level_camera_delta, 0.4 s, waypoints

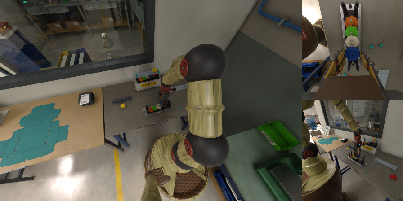R 106 785 481, 0 100 0, -28 0 96, 51. Base. Camera 891, 0 84 54, 100 0 0

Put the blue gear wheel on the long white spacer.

R500528500501500499491 B500500500
